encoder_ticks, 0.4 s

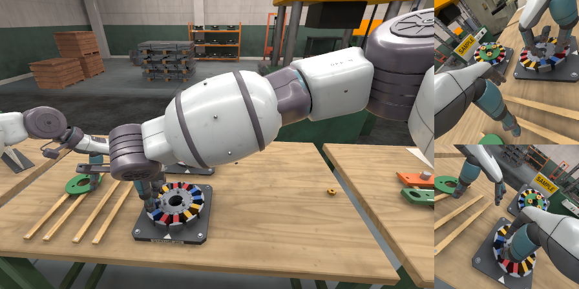R joints 136 8 -109 110 64 -73 105, 626 213 89, -5 3 -100, 99 9 -5, 14, tips 21 34 153, 23 82 155, 9 54 93. L joints 132 71 -111 101 109 -46 -29, 721 370 77, 1 -1 -100, -64 76 -1, 119, tips 21 14 152, 30 -128 154, 5 -130 154. Torso joints 396. Base. Head 4 32. Camera 238 7 519, 85 6 -53, 7 -100 0
3595,2136,809,3295,2774,1220,3243,14,21,34,153,23,82,155,9,54,93,3554,2859,785,3201,3293,1528,1717,119,21,14,152,30,-128,154,5,-130,154,396,0,0,2048,2092,2411

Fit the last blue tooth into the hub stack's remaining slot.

3584,2129,794,3290,2766,1209,3239,14,21,34,153,23,82,155,8,55,92,3554,2858,785,3200,3294,1528,1716,119,21,13,152,30,-130,153,5,-130,154,396,0,0,2048,2092,2412
